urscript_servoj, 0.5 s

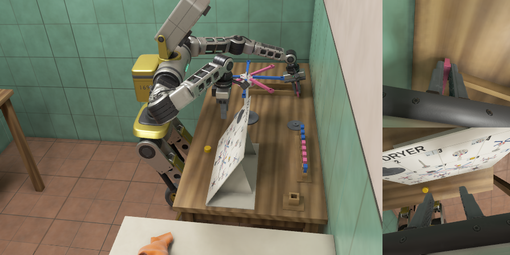R joints 148 69 -120 125 -60 100 55, 305 -276 317, 0 0 -100, -3 -100 0, 46. L joints 80 31 -99 33 97 -61 -90, 641 359 43, 24 -2 -97, -97 5 -24, 11. Torso joints 354. Base. Camera 437 -1565 1165, -17 80 -58, 99 15 -8
servoj([2.5890, 1.2033, -2.0970, 2.1879, -1.0433, 1.7371, 0.9644]) # right
rq_move(148) # right
servoj([1.3926, 0.5326, -1.7194, 0.5847, 1.6909, -1.0707, -1.5767]) # left
rq_move(230) # left
set_torso([0.354])
set_base([0.000, 0.000, 0.0000])

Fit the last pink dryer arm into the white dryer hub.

servoj([2.5880, 1.2056, -2.0983, 2.1906, -1.0458, 1.7355, 0.9647]) # right
servoj([1.5522, 0.6263, -1.7652, 0.7829, 1.6737, -1.1751, -1.4288]) # left
rq_move(255) # left
set_torso([0.355])
set_base([0.000, 0.000, 0.0002])
